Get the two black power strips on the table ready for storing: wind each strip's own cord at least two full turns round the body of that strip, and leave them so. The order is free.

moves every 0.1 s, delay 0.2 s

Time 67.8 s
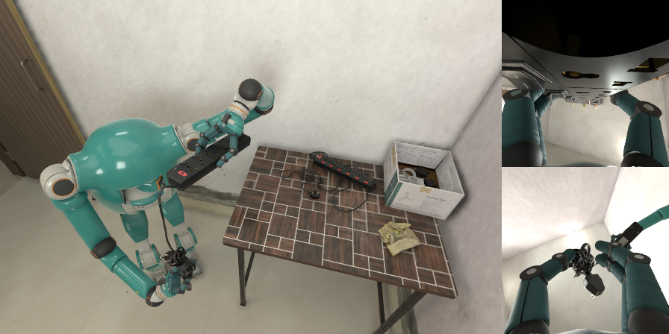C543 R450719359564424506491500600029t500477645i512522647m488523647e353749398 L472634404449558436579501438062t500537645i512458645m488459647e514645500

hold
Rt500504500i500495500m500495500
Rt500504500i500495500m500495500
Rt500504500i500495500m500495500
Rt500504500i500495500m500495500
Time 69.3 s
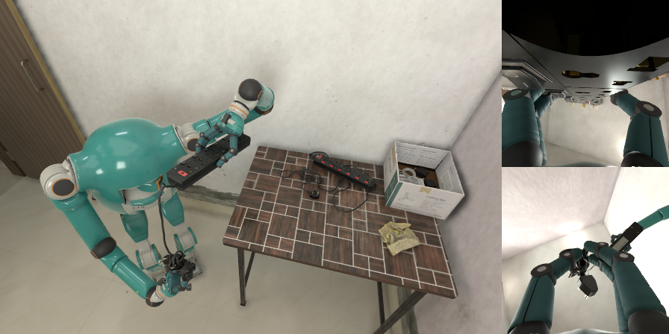C543 R450719359564424506491500600005t500487647i512506648m488512649e353749398 L472634404449558436579501438062t500537645i512458646m488459647e514645500

Rt500532481i500478487m500473486
Rm500475487
Rt500525484i500485491
hold
hold
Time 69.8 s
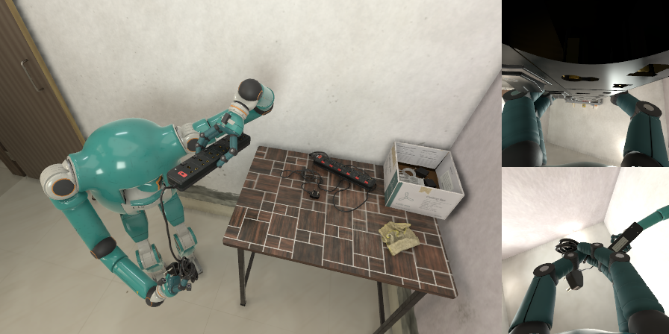C543 R450719359564424506491500600000t500493644i512497644m488508647e353749398 L472634404449558436579501438062t500537645i512458645m488459647e514645500

hold
hold
hold
Rt500511493i500502498m500489494
Rm500488494 Li500517499m500532491
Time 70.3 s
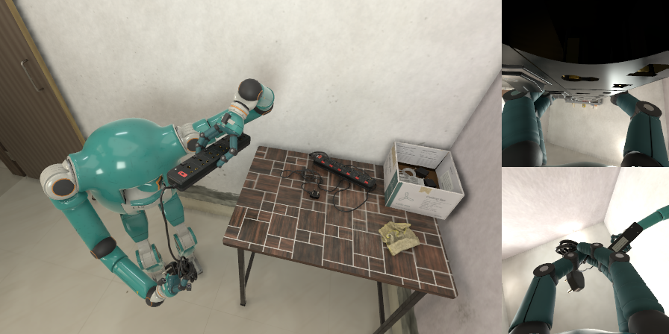C543 R450719359564424506491500600000t500493644i512497643m488508647e353749398 L472634404449558436579501438062t500537645i512458645m488459647e514645500

Ri500501497m500488493
Ri500497496m500486493
Ri500495495m500486493
Ri500494494m500485492
hold
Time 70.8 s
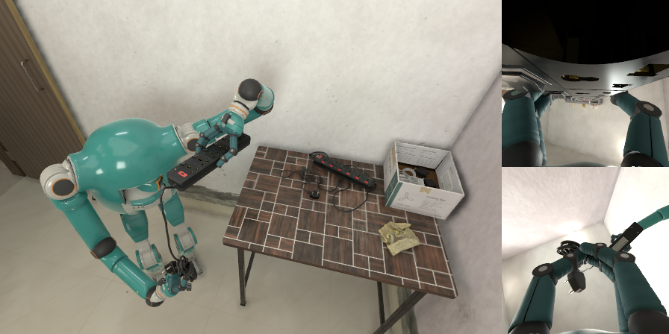C543 R450719359564424506491500600000t500493644i512500642m488509646e353749398 L472634404449558436579501438062t500537645i512458646m488459647e514645500

hold
Rm500485492
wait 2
R498505498500501506500m500484492 L512515507500501499500
R496511496500502513500 L525531514502502498500
R494515494500502515500 L530538516502502498500
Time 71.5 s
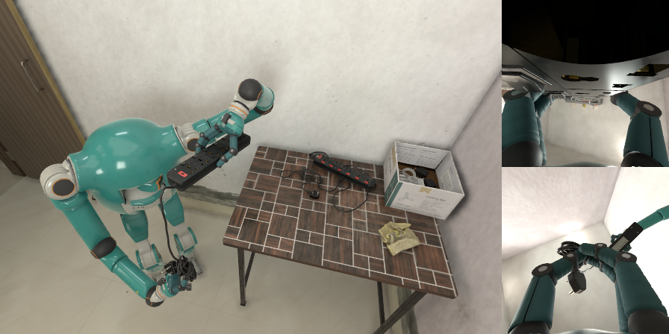C543 R450719359564424506491500600000t500494643i512500640m488509645e353749398 L472634404449558436579501438062t500537645i512458646m488459647e514645500

R493516492500501515500 L529537516502503497500e505539506
R491514491500501515500 L528537516503503497500
R490510491500502515500 L528536516504502497500
R490507491500502515500 L530537516504502497500
R490503491500502514500 L529537516503503497500
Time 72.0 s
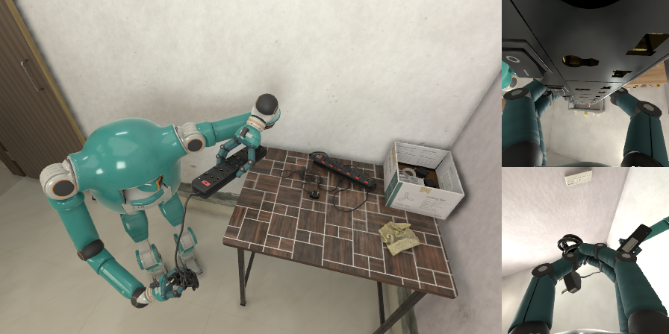C543 R447727355582443504494498600000t500494643i512500640m488509645e339750396 L487654412450563441576500435062t500537645i512458646m488459647e518666503

R491499493499502515500 L528537515503503497500
R493496495499501515500 L528536515504502497500
R494493497500501515500 L528537516504502496500e494516509
R496492499500502514500 L528537515503502496500
R498491501500502514500 L527539515504502496500
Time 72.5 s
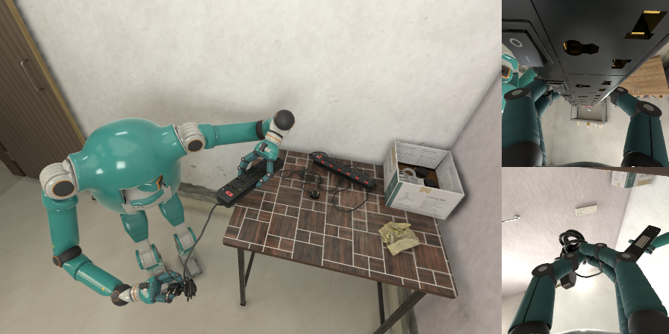C543 R442729351595469501499498600000t500494643i512500640m488509645e321745386 L503675421451569447573500432062t500537645i512458646m488459646e516683506

R501491503500501515500 L525540513504502496500
R503492505500501515500 L522541512504502496500
R505493507500502514500 L521542512504502496500
R506495508500502514500 L520543511505501496500e494508507
R507498508500502515500 L519543510505501495500
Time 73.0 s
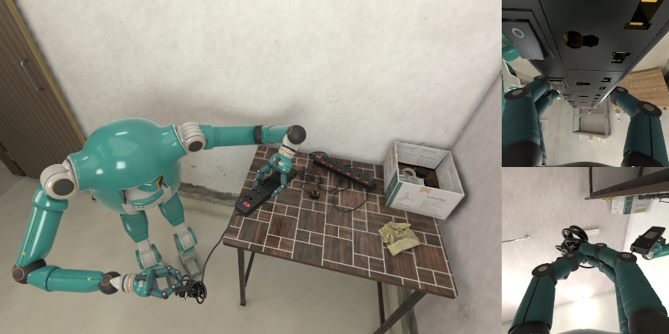C543 R442726352600497498502498600000t500494643i512500640m488509645e309725361 L518698428454576454570499429062t500537645i512458646m488459646e512692510

R507500507500502516500 L516541509504501496500
R506502506499502516500m500485492 L513537508503501497500
R503502503499501515500m500485492 L510532506502501497500
R500501501500501514500 L507529504502500497500
R498500500500501509500 L504525502
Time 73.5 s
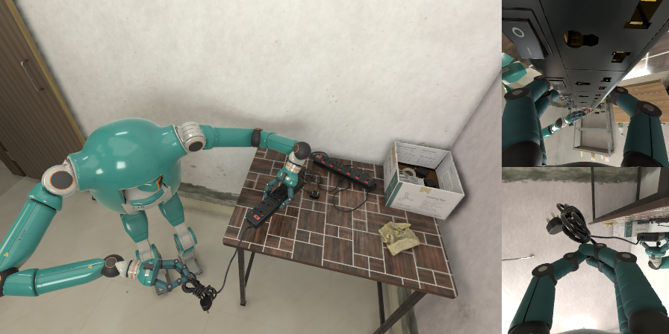C543 R445726356597525493507499600000t500494643i512499639m488508644e319695340 L527721434458582460568500427062t500537645i512458647m488459646e509698512

L502522501
L500519500
L500517500
L500511501
hold
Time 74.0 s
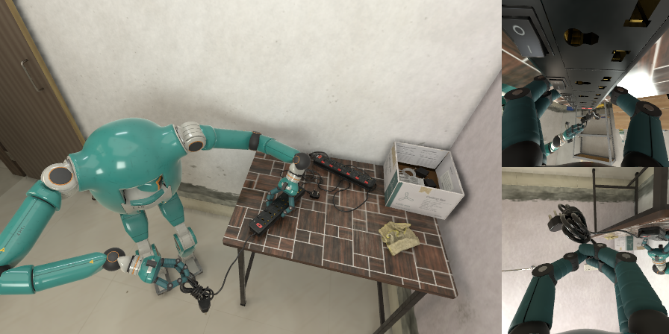C543 R445727356592538492509500600000t500494643i512499639m488508644e323685336 L530736435460583462569500427062t500537645i512458647m488459646e507703513

hold
R501500500
R501500500499500501500
R500499500496500505500
R500499500492500510500
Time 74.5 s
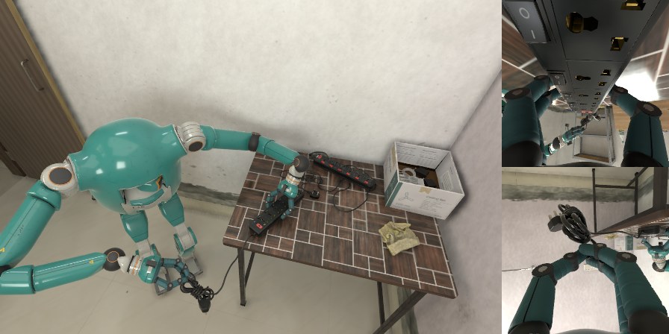C543 R445727356592538492509500600000t500494643i512499639m488508644e323685336 L530738435459583462569500427062t500538645i512458647m488459646e506704513

R500499500491501512500
R500499500491501512500
R499499500490501512500
R499499500490501512500m500485492
R500500500491501513500
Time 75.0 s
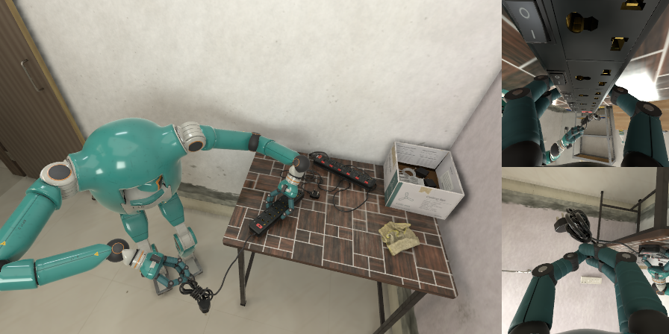C543 R445727355584553484508516598000t500494643i512499639m488508644e331674333 L530738435459583462569500427062t500538645i512458647m488459646e506704513

R500500500491500513500
R500499499491500512500
R500499499491501512500e525479503
R499500499491501512500
R497500498491501511500
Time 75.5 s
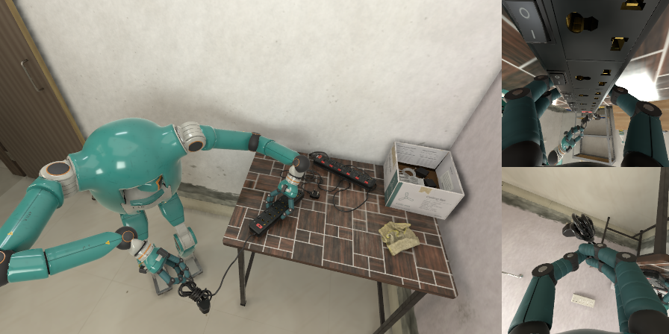C543 R444727355569567473503534594000t500494643i512499639m488508644e343662333 L530738435459583462569500427062t500538645i512458647m488459646e506704513

R494502495492501510500m500485492
R493502492492501510500 L500501500
R490503490493501509500
R488504488494501508500
R486505487494501508500
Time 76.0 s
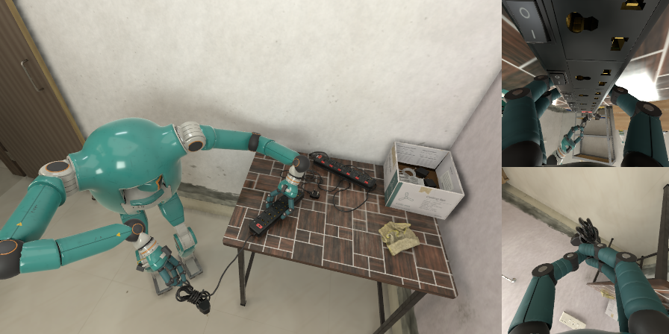C543 R441728352556574463496547588000t500494643i512499639m488507644e353654334 L530738435459583462569500427062t500538645i512458647m488459646e506704513

R487504487494500507500m500485492e499493500
R492502491497500504500e499495502
Re500497501
Rm500486492
hold
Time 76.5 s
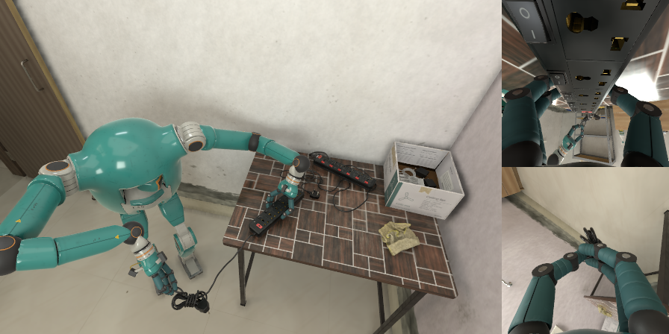C543 R435730346546577455490554583000t500494643i512499639m488507644e353651335 L530738435459583462569500427062t500538645i512458647m488459646e506704512

R500500500499501501500
R500500500496504505500
R500501500493506509500
R500501500491507510500
R499501500491508510500m500486491
